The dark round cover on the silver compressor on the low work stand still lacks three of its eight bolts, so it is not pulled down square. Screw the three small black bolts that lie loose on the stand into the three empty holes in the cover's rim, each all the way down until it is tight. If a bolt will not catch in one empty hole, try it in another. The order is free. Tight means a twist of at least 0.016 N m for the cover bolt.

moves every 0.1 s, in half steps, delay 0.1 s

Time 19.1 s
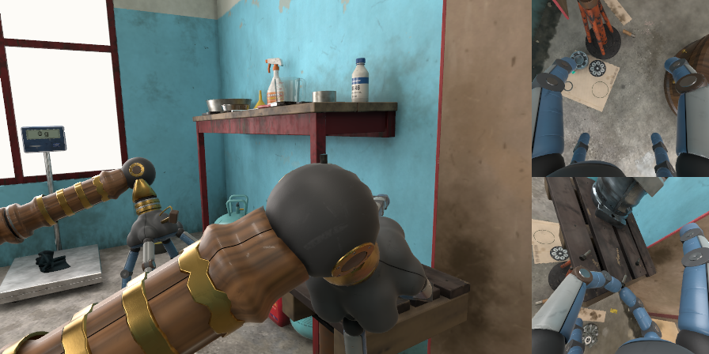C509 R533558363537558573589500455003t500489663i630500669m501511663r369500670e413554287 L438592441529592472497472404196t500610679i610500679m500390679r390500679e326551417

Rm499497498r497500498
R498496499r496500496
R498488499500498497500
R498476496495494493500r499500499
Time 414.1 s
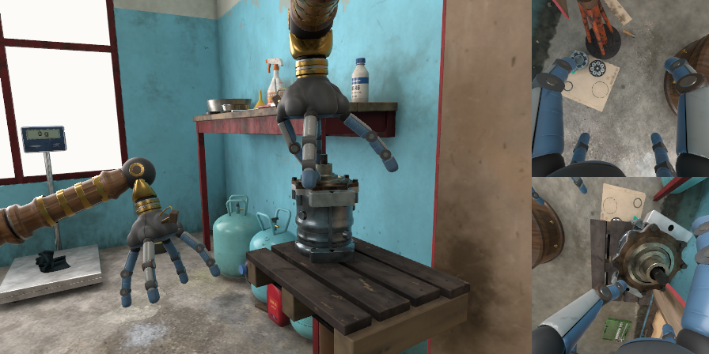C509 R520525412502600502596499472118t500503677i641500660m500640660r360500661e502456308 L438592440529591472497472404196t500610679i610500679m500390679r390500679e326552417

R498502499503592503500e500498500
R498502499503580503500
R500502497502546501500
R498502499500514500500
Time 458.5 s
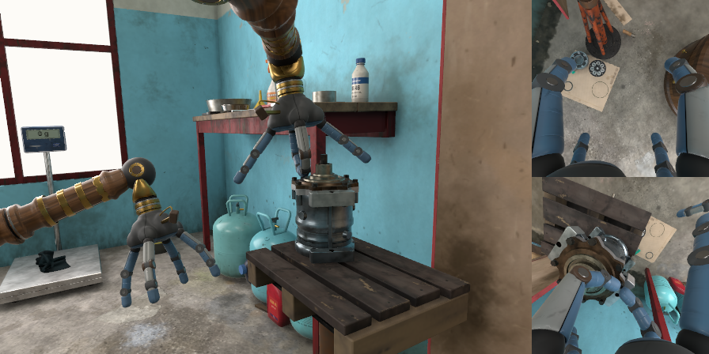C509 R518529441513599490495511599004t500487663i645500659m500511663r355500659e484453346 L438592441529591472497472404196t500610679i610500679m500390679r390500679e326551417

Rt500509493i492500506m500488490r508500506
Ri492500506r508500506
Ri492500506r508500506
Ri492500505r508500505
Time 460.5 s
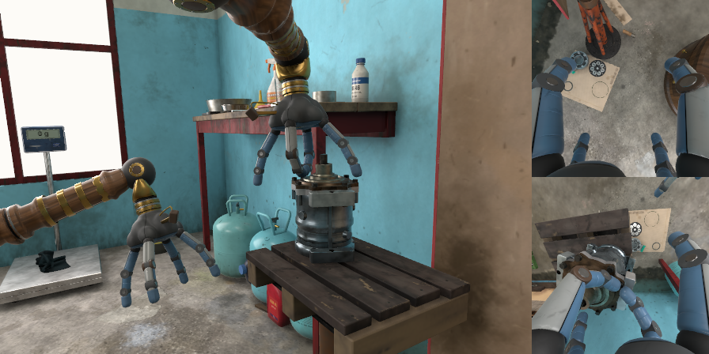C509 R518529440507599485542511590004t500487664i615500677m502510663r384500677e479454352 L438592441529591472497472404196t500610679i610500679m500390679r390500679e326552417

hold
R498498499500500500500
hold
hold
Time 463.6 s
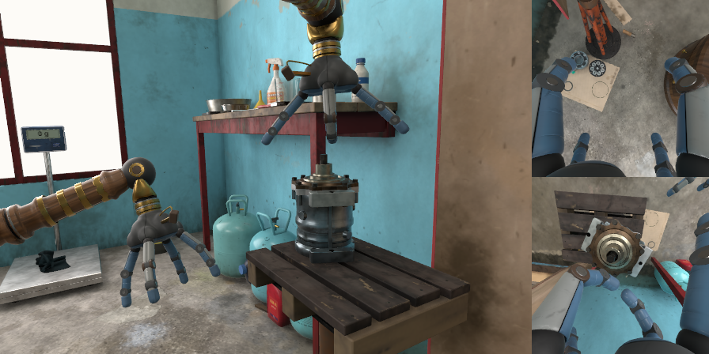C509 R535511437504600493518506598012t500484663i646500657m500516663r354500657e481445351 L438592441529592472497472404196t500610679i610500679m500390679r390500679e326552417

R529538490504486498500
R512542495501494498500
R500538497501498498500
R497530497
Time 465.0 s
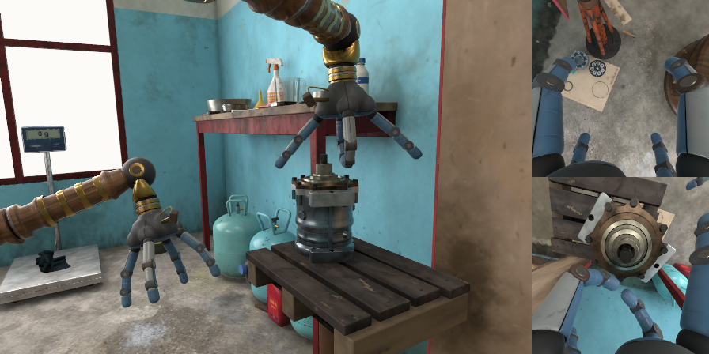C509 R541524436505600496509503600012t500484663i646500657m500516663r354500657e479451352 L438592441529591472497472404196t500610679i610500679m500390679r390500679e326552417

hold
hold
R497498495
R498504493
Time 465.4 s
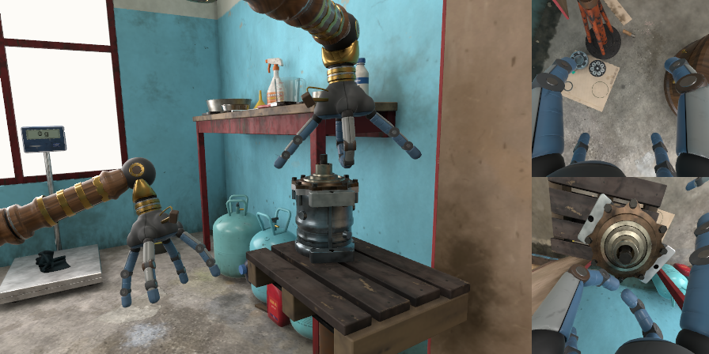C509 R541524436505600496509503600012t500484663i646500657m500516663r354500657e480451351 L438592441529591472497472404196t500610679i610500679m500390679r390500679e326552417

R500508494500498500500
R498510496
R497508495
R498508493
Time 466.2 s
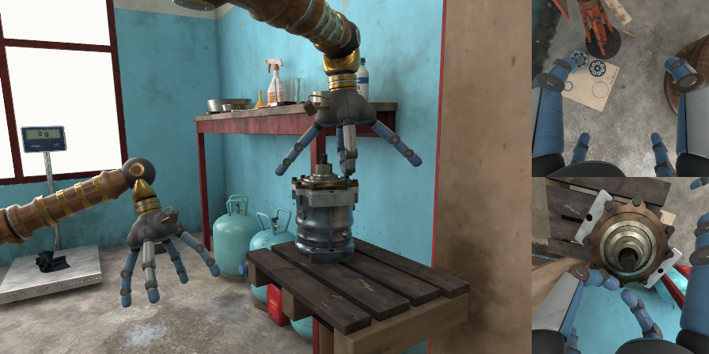C509 R541529436505600496508504600012t500484663i646500657m500516663r354500657e480453351 L438592441529591472497472404196t500610679i610500679m500390679r390500679e326552417

hold
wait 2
Rt500505500m500494500
hold
Rt500505500m500494499
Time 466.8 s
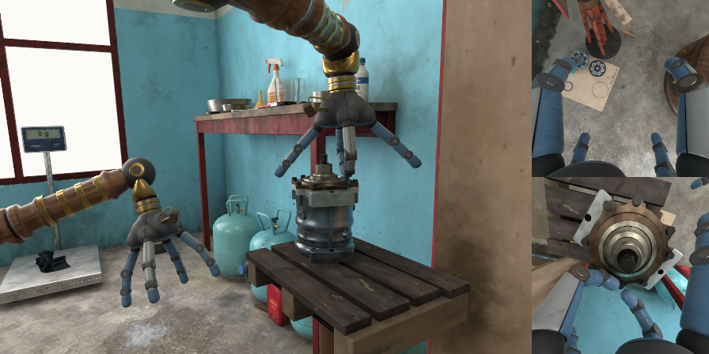C509 R541529436505600496508504600010t500485663i646500657m500514664r354500657e480454351 L438592441529591472497472404196t500610679i610500679m500390679r390500679e326552417

Rt500505500m500494499
Rt500502498i499500501m500496497r501500501
Rt500505495i494500505m500492493r506500505
Rt500508492i493500506m500487489r507500506
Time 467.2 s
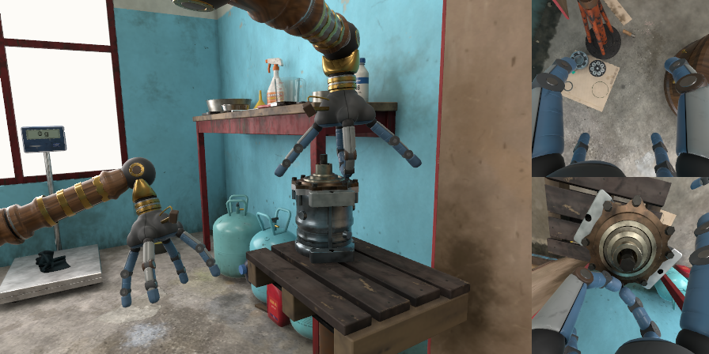C509 R541529436505600496508504600002t500489665i646500657m500511665r354500657e480454351 L438592441529591472497472404196t500610679i610500679m500390679r390500679e326552417

Ri492500506r508500506
Ri492500506r508500506
Ri492500506r508500506
Ri492500505r508500505
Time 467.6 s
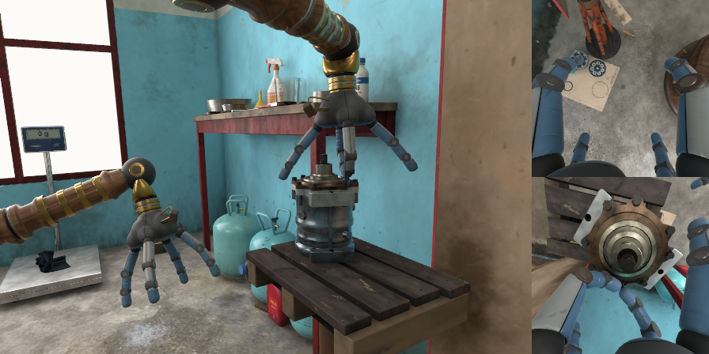C509 R541529436505600496508504600003t500488664i637500665m500511664r363500665e480454351 L438592441529591472497472404196t500610679i610500679m500390679r390500679e326552417

Ri492500505r508500505
Ri492500505r508500505
R498498496502506501500i492500505r508500505
R498498496503514503500i491500505r509500505e495494503
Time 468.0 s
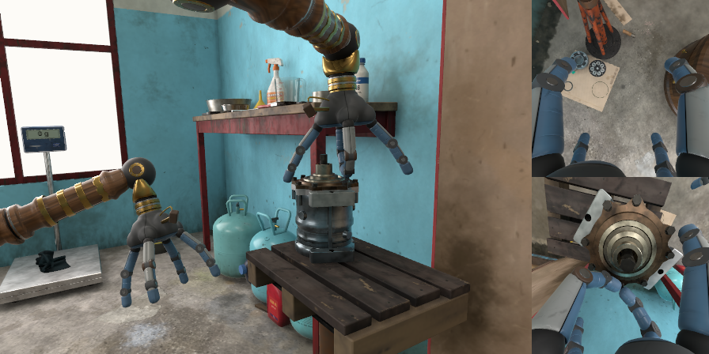C509 R541529436505600496508504600003t500489664i627500671m500511664r373500671e480454351 L438592441529591472497472404196t500610679i610500679m500390679r390500679e326552417

R497498495505520504500 Le504500501
R498498496506524505500i495500502r505500502
R498498496506524505500i496500502r504500502
R497498495503522503500
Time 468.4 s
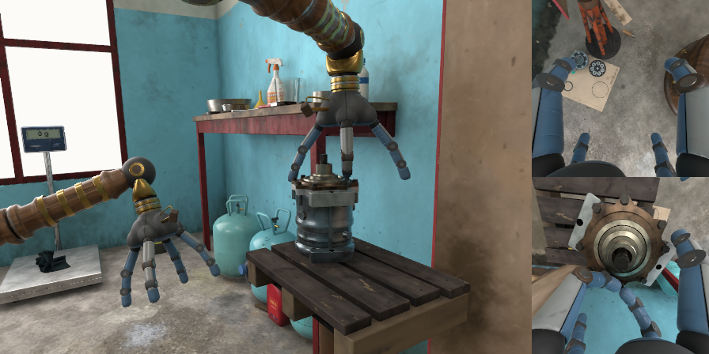C509 R541529436502600499522501598003t500488664i619500676m501511664r382500676e481452351 L438592441529591472497472404196t500610679i610500679m500390679r390500679e326551417

R497498495502522501500
R495498496498524499500
R495498496498522496500
R495498496497520495500
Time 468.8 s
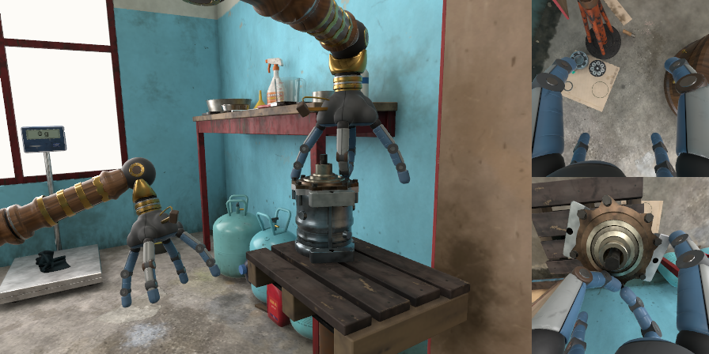C509 R541529435500600500536500593003t500488664i617500677m502511664r384500677e481452350 L438592441529591472497472404196t500610679i610500679m500390679r390500679e326552417

R498498496498514496500
Rt500509492m497487490
R498498496500502500500
hold
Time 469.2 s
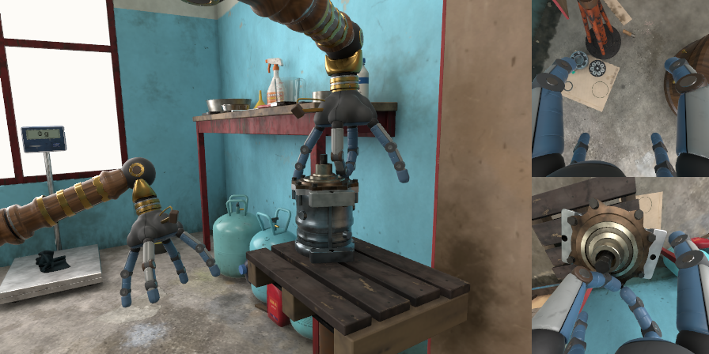C509 R541529436503600498548501588004t500488664i616500677m502511664r384500677e481452350 L438592441529591472497472404196t500610679i610500679m500390679r390500679e326552417

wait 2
Rt500505496m498493495
Rt500500501m500499500
Rt500499500m500501500
Rt500498500m500502500
Rt500497500m500503500
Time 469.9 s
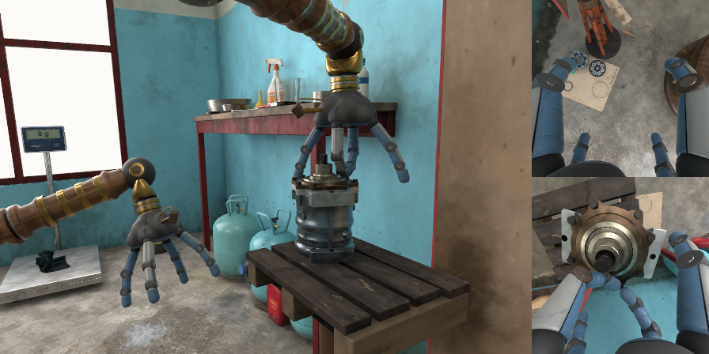C509 R541529436503600498548501588004t500487664i616500677m502511664r384500677e480452351 L438592441529591472497472404196t500610679i610500679m500390679r390500679e326552417

R495498496t500496500i509500496m500505500r491500496
Rt500496500
hold
Rt500498500
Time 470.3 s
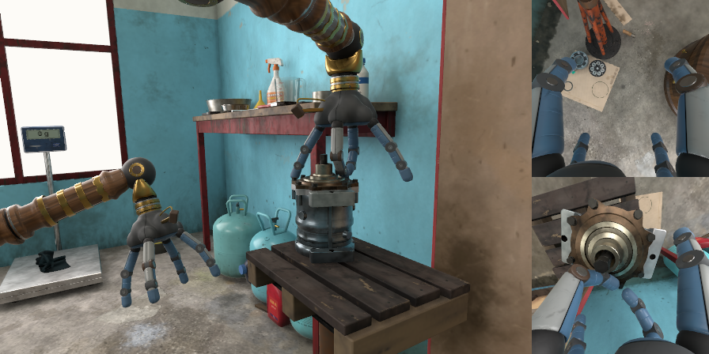C509 R541529436503600498548501588013t500483664i624500674m502516664r377500674e480452351 L438592441529591472497472404196t500610679i610500679m500390679r390500679e326552417

Ri500500499
hold
hold
R498494496
R498492496
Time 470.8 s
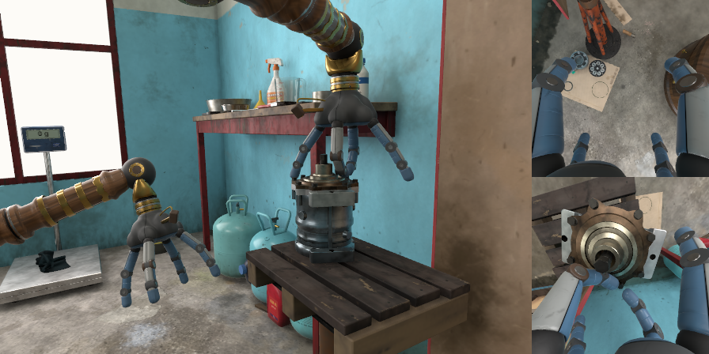C509 R541529436502600497548501588014t500482663i624500673m502517664r376500674e480452351 L438592441529591472497472404196t500610679i610500679m500390679r390500679e326552417

R497484497t500501500i507500496m499500499r494500496
R495476496t500502500i513500492r488500492
R495464496i516500489r484500488
R494456495i513500490m499499500r487500490
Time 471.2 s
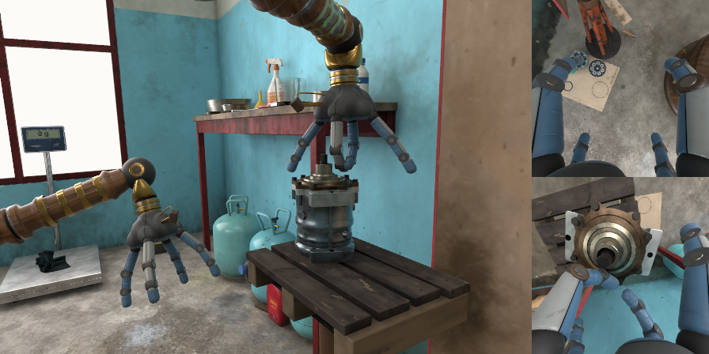C509 R541525436503600498548501588013t500483663i633500667m501516663r368500668e481451351 L438592441529591472497472404196t500610679i610500679m500390679r390500679e326552417

R493450496i509500493r490500492
R493452496r494500495
R493462496i503500498
R495476496t500500499i501500499
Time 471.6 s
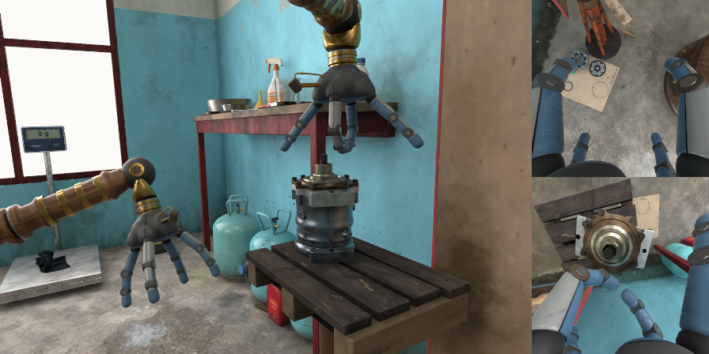C509 R540515436503600498548501588012t500484663i645500658m500516663r356500659e482446349 L438592441529591472497472404196t500610679i610500679m500390679r390500679e326552417

R497484497r499500499
Ri501500499
Ri503500497
hold
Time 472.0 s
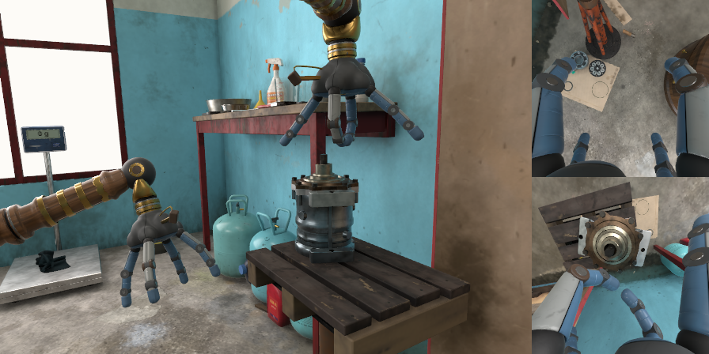C509 R540513436503600498548501588012t500484663i644500660m500516663r354500658e482445349 L438592441529591472497472404196t500610679i610500679m500390679r390500679e326552417

hold
R491488495t500495500m500506499
R485478493501498498500t500489500m500511499
R479464482501494496500t500485500m500516500
R472458471501492496500t500485504m500518506
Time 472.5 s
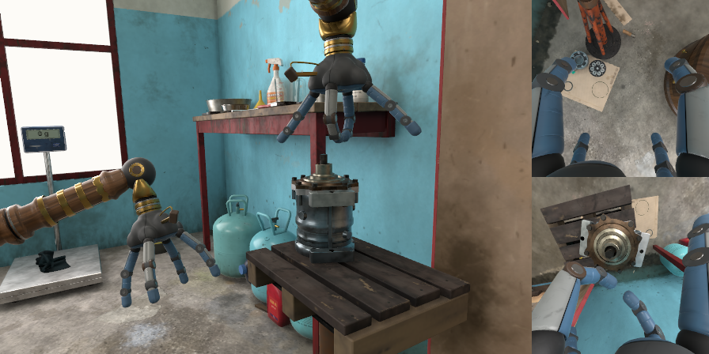C509 R538510435504600498547500588027t500476662i643500660m500523662r354500658e484444346 L438592441529591472497472404196t500610679i610500679m500390679r390500679e326552417

R467454462501490493500t500483514m500515512
R463454454502488491500t500487514m500514514
R463454445502486491500e539468416
R462458434502482491500e537454416
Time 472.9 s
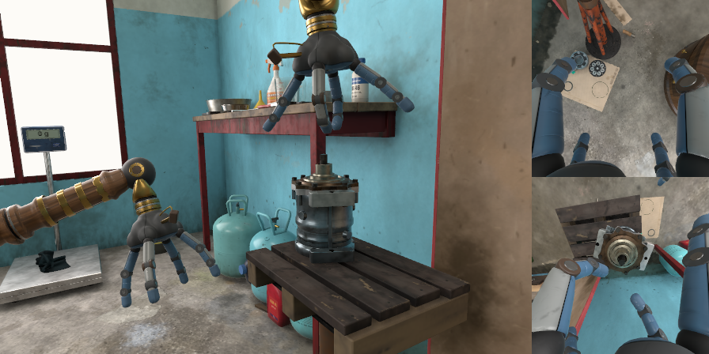C509 R531500427511599500539496592067t500456676i643500660m500543676r354500658e495441329 L438592441529591472497472404196t500610679i610500679m500390679r390500679e326552417

R459462427501482490500t500496502e531466414
R460468417502480488500t500500499e529478407
R461470407502478486500t500500499e525478396
R462472395502476486500
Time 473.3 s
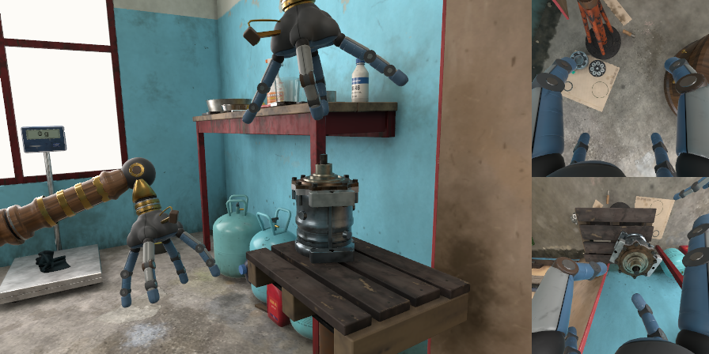C509 R523493411522597504525491596071t500455678i643500660m500545678r354500658e502433307 L438592441529591472497472404196t500610679i610500679m500390679r390500679e326552417

R465476390502476486500
R470482386500476484500
R471486385500476484500e499486377
R473490383500476484500e491488370
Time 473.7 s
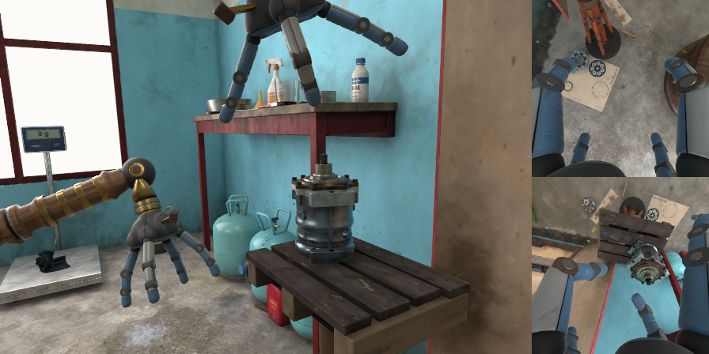C509 R516489391532594510508487599070t500455677i643500660m500545678r354500657e505429280 L438592440529591472497472404196t500610679i610500679m500390679r390500679e326552417

R474490382500476484500e483492368
R474490384500476484500e474498369
R474490387500476484500e466504367
R478492398500480487500e459502377
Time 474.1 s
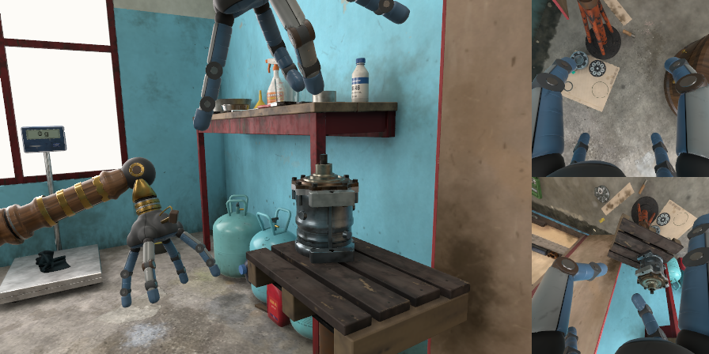C509 R511486366542589518487486598070t500455677i643500660m500545678r354500657e501427251 L438592440529591472497472404196t500610679i610500679m500390679r390500679e326552417

R483494415501484490500
R486496439499488492500
R491496461500492494500
R494496479500496497500
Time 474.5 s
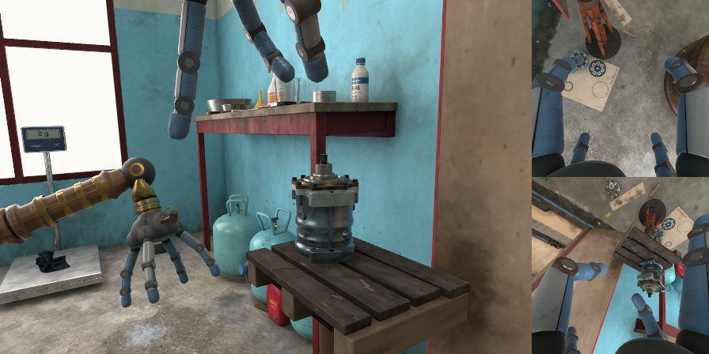C509 R507485346548584525472487595070t500455677i643500660m500545678r354500657e493428228 L438592440529592472497472404196t500610679i610500679m500390679r390500679e326552417

R496498492
R497498497500500500500
hold
hold
hold
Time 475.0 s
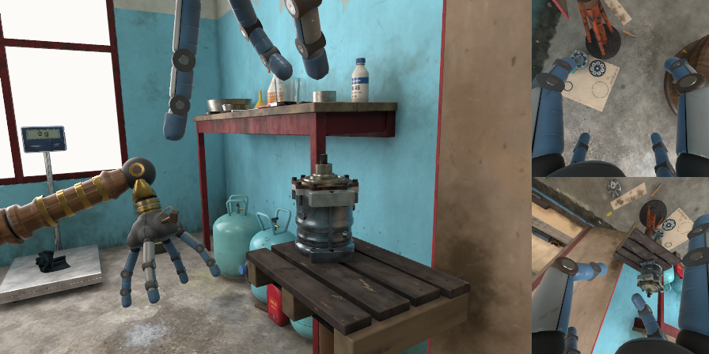C509 R506485344548584526471487595070t500455677i643500660m500545678r354500657e490429224 L438592440529592472497472404196t500610679i610500679m500390679r390500679e326552417

hold
R500500503
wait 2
R499498502
hold
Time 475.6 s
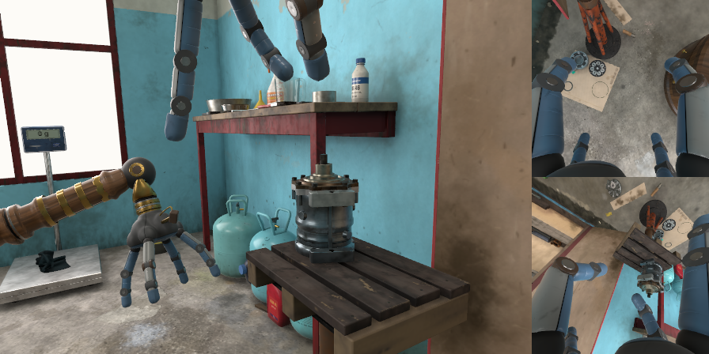C509 R507485345548584526471487595070t500455677i643500660m500545678r354500657e491429224 L438592440529592472497472404196t500610679i610500679m500390679r390500679e326552417

hold
hold
hold
hold
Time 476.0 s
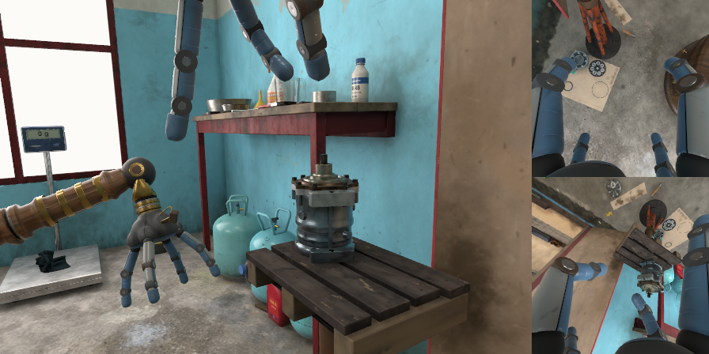C509 R507485345548584526471487595070t500455677i643500660m500545678r354500657e491429225 L438592440529592472497472404196t500610679i610500679m500390679r390500679e326552417

hold
hold
hold
hold
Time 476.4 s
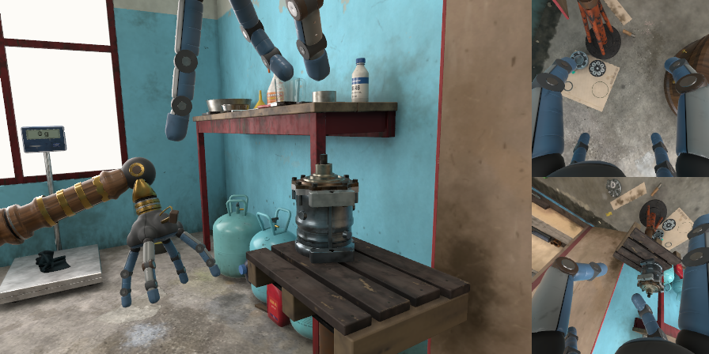C509 R507485345548584526471487595070t500455677i643500660m500545678r354500657e491429225 L438592440529592472497472404196t500610679i610500679m500390679r390500679e326552417

done
